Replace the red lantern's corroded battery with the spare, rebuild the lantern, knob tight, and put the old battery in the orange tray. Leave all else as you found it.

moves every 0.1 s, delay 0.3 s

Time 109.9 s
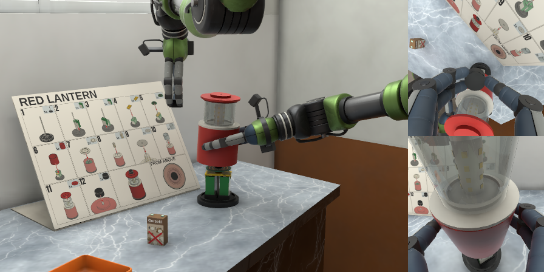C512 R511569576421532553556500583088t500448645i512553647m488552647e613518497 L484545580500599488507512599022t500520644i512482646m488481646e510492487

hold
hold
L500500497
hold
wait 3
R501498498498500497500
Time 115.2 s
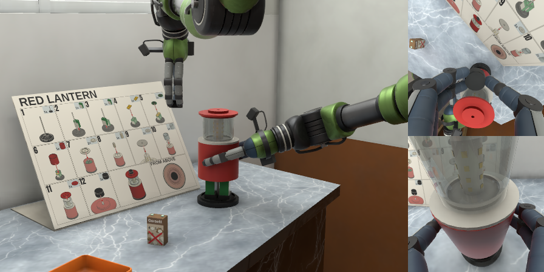C512 R511580576423538551556501583088t500448645i512553647m488552647e610518500 L484545579499599488507512599022t500521645i512482646m488481646e510493486

R500506499
hold
hold
hold
hold
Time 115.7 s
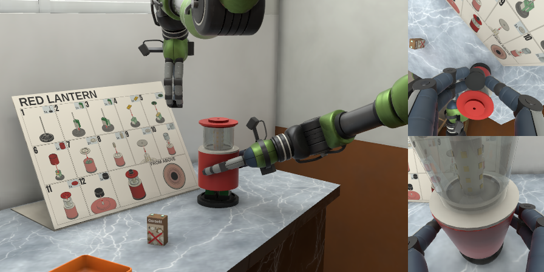C512 R511584576423538551556501583088t500448645i512553647m488552647e609518502 L484545579499599488507512599022t500521645i512482646m488481646e510493486

R500500498
R500502498
R500503498
R500504498
R500505499
R500505499
hold
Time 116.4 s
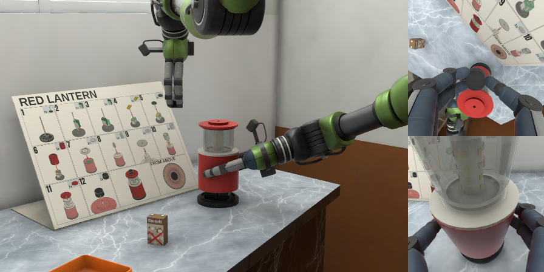C512 R511585575423538551556501583088t500448645i512553647m488552647e608518503 L484545579499599488507512599022t500521645i512482646m488481646e510493486

hold
R501500499
hold
hold
hold
R500500499
